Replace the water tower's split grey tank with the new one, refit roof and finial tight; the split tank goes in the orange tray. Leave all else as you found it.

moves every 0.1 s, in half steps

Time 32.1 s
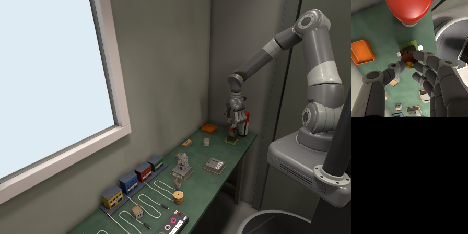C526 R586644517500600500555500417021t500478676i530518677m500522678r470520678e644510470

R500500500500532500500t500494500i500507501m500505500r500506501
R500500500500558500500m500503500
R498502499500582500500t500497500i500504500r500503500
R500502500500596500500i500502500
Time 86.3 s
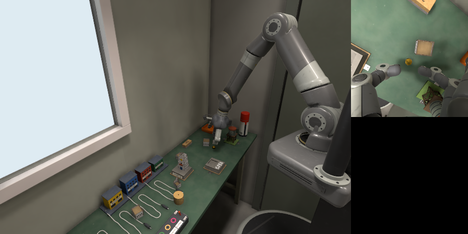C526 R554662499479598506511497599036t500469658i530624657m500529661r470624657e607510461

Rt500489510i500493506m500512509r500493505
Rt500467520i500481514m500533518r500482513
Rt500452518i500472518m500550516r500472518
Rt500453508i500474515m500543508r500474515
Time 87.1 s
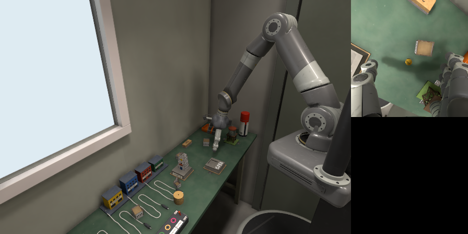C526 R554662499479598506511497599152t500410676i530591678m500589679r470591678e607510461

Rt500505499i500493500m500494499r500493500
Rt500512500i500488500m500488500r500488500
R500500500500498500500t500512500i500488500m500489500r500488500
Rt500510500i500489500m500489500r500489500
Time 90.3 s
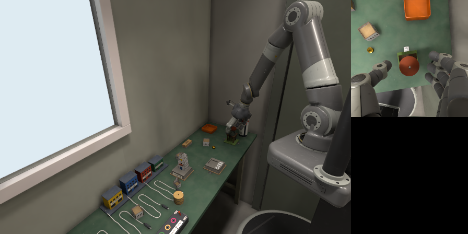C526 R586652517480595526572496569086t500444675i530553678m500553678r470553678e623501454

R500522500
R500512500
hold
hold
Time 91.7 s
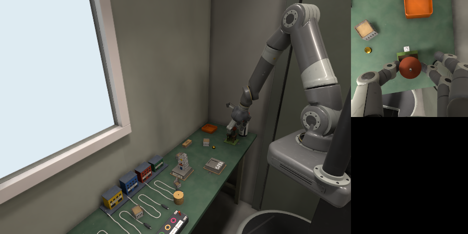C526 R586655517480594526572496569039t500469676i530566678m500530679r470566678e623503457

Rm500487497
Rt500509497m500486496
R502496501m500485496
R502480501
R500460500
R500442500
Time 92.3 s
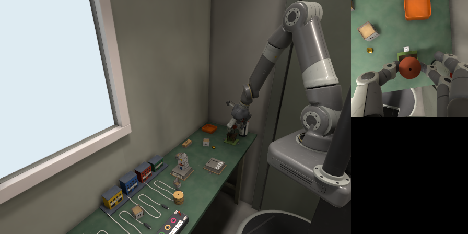C526 R586651517480594526572496569038t500468676i530566678m500530679r470566678e623501453

R500434500
R499432502
R492436504500504500500
R466464516498512499500
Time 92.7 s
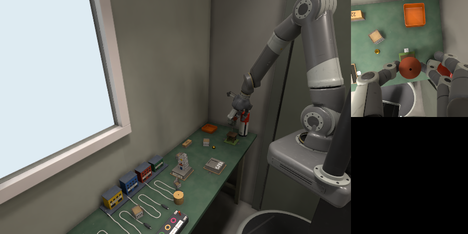C526 R585636517480594527573496568038t500469676i530566678m500530679r470566678e625495440

R439498529498522499500
R421528541500528500500
R420542545500530500500
R431550557500532500500
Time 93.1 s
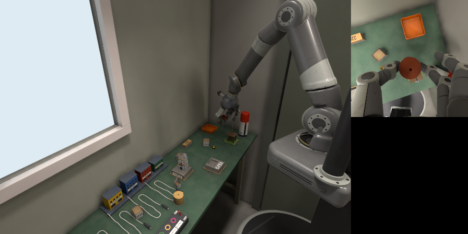C526 R570640525486595529585497553038t500469676i530566678m500530679r470566678e609501446

R442552569503532500500e412558546
R452552575503532500500e420564545
R461550580502530501500e426570545
R470548582502528501500e434572544
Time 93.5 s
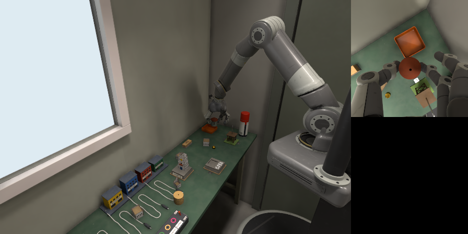C526 R559651542494595531595496531038t500469676i530566678m500530679r470566678e590515456

R477544577502526501500e445570540
R484534560502522501500e461558530
R491522542503514500500
R498510521503506500500
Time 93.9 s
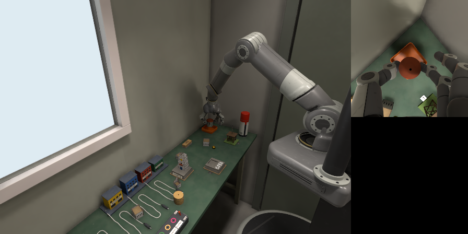C526 R555659555499595532599496515038t500469676i530566678m500530679r470566678e581528462

hold
hold
hold
R503512500
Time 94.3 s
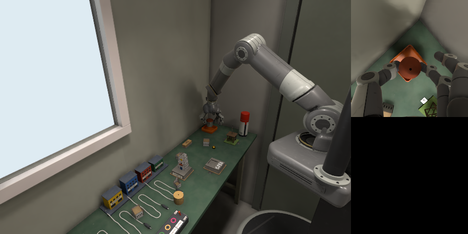C526 R555659556499594533599496514038t500469676i530566678m500530679r470566678e581529463

R503526500
R503534500500502500500
R503532500
R503526500
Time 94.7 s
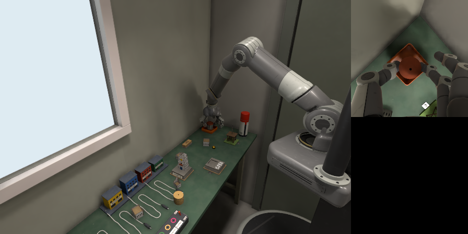C526 R556666556499594533599496513038t500469676i530566678m500530679r470566678e579532465

R502516501
R500508500
hold
hold
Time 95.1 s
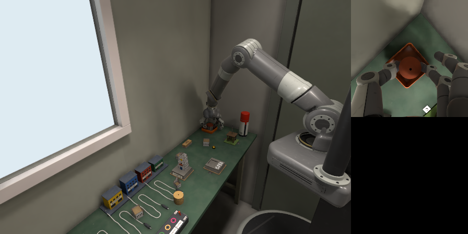C526 R556668556499594533599496513038t500469676i530566678m500530679r470566678e579534466

Rt500488500m500512500
Rt500480499
Rt500480499m500513500
Rt500491500m500508500
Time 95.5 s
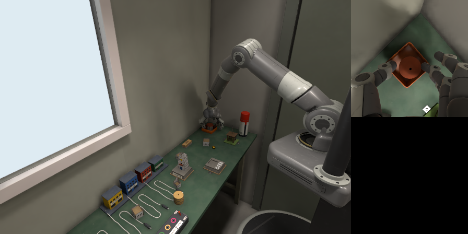C526 R556668556499594533599496513061t500455675i530566678m500539678r470566678e579534466

Rt500501501
Rt500507501m500507500
Rt500508501m500507501
hold
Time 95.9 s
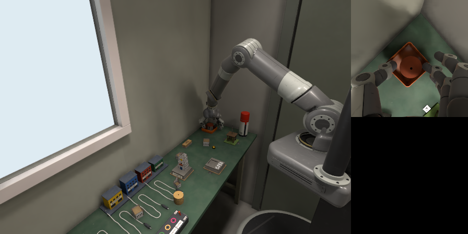C526 R556668556499594533599496513061t500459676i530566678m500543678r470566678e579534466

Rt500504500m500501501
Rt500503500m500496500
Rm500491499
Rt500501500m500493499
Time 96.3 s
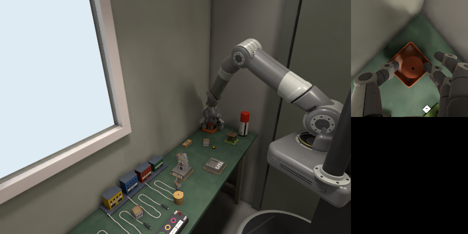C526 R556668556499594533599496513055t500463676i530566678m500541679r470566678e579534466

Rm500498500
R503498500m500502500
R504492501
R503474500
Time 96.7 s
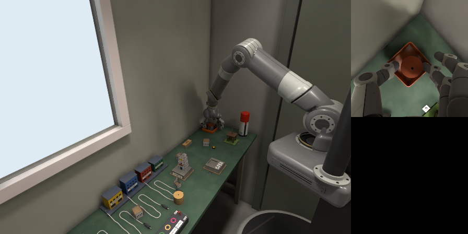C526 R556667556499594533599496513053t500463676i530566678m500540678r470566678e579533466

R501454498
R500432494
R502420486
R504420464
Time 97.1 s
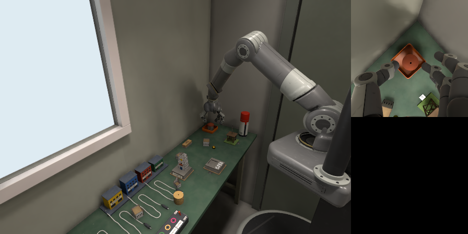C526 R557653554499594533599496513054t500463676i530566678m500540678r470566678e582525460

R507430443497498500500
R508450420
R510470404497498497500
R511482394497496497500
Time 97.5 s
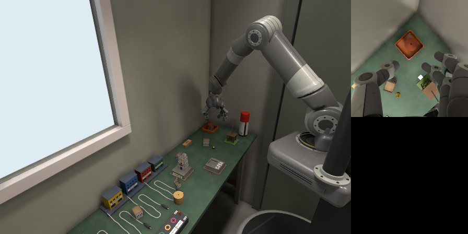C526 R558642538498595532599497515054t500463676i530566678m500540678r470566678e587512446

R511486394e530454436
R513488395497498500500e532458438
R511488394496498499500e531464435
R510488393497498497500e531468435
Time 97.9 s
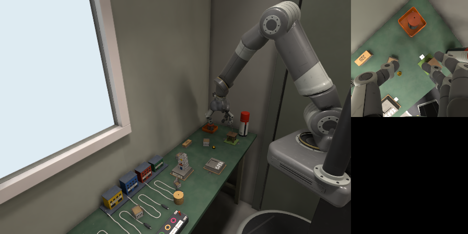C526 R561639514497595531598497517054t500463676i530566678m500540678r470566678e594503431

R507486393497496497500e536470436
R501486393496496499500
R494488395496498499500
R487486395497498497500
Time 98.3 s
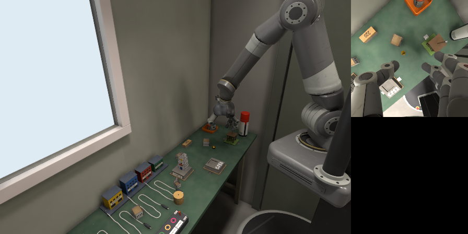C526 R561636491497596529598497520054t500463676i530566678m500540678r470566678e603496417

R479486395497496497500
R472486397
R466486401496498499500
R461486401496496499500
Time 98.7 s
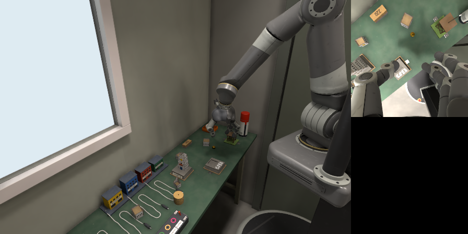C526 R555632468497596527598497522054t500463676i530566678m500540678r470566678e610493409

R455486404
R450486408496498499500
R444484408496496499500
R440486413
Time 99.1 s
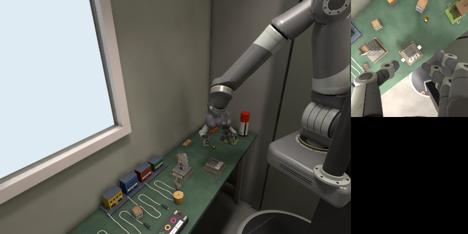C526 R544629447497597526597496524054t500463676i530566678m500540678r470566678e612493403

R436486414497496500500
R432486416496496499500
R431486418
R428486421497496500500
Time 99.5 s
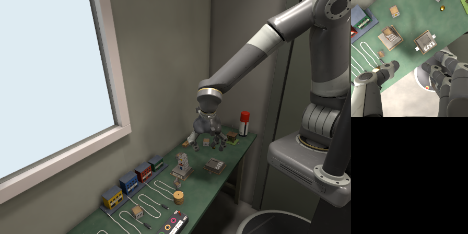C526 R529626428498597524596496526054t500463676i530566678m500540678r470566678e606496396

R427488422497496500500
R427488425497496500500
R426488427497496500500
R429486429
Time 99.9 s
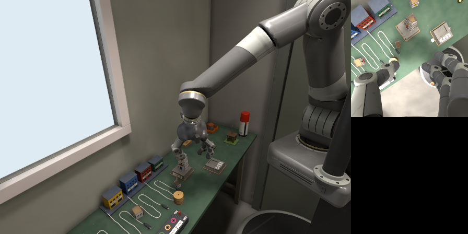C526 R513623411498597523596496529054t500463676i530566678m500540678r470566678e597501389

R432488435497498500500
R447490448
R466494466496498502500
R484496484
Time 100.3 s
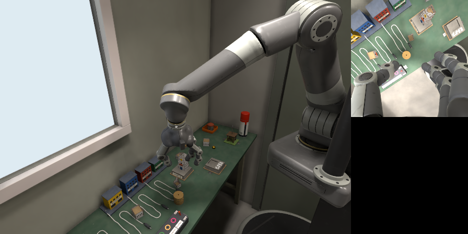C526 R501621399498598521595496530054t500463676i530566678m500540678r470566678e590506384

hold
hold
hold
R500500500
